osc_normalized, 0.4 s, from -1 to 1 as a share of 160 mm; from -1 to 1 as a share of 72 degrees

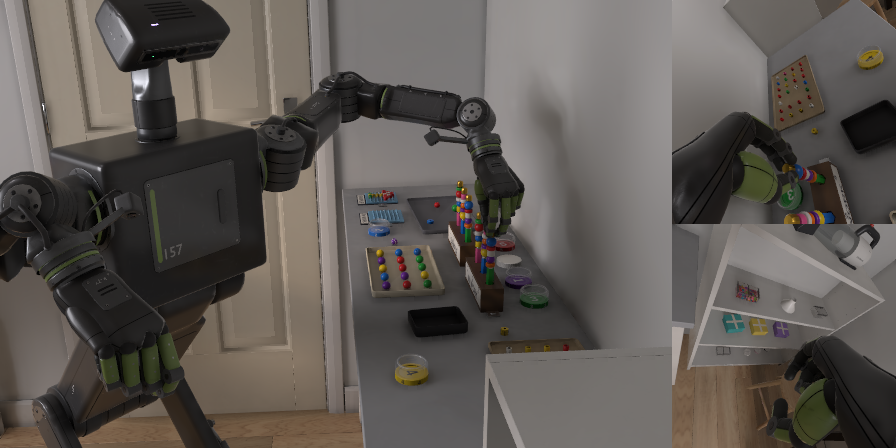R 389 -285 239, 0 1 -100, 99 16 1, 13, tips 17 27 106, 18 67 107, 7 44 74, -10 40 66, -21 39 60. L 286 537 162, 0 0 -100, -86 51 0, 5, tips 16 -36 124, 23 -56 125, 6 -57 126, -10 -41 57, -22 -41 52. Base. Camera 1013 -620 660, -66 67 -34, 72 69 -4

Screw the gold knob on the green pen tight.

[0.004, 0.004, 0.000, 0.000, 0.000, 0.000, 0.73, 0.000, 0.000, 0.000, 0.000, 0.000, 0.000, 0.000, 0.000, 0.000, 0.000, 0.000, 0.000, 0.000, 0.000, 0.000, 0.004, -0.002, -0.003, 0.000, 0.006, -0.504, 1.00, 0.001, -0.020, -0.009, -0.001, 0.007, -0.002, 0.001, 0.007, -0.004, 0.000, 0.000, 0.000, 0.000, 0.000, 0.000, 0.000, 0.000, 0.000]
